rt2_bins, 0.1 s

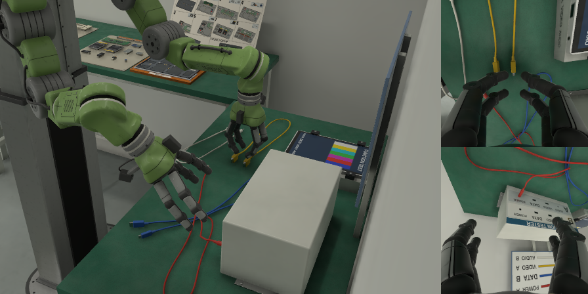R 541 -305 192, 62 25 -74, -37 93 0, 126, tips 18 -73 146, 18 74 147, -18 74 147, -18 -73 147. L 501 84 67, 0 0 -100, 99 -16 0, 20, tips 18 18 147, 18 -18 147, -18 -18 147, -18 18 147. Base. Camera 859 -959 769, -32 78 -54, 91 40 3

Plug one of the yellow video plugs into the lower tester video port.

0 128 128 128 128 128 128 0 128 128 128 128 128 128 128 128 128 128 128 128 128 127 124 128 128 132 215 128 128 128 128 128 128 128 128 128 128 128 128 128 128 128
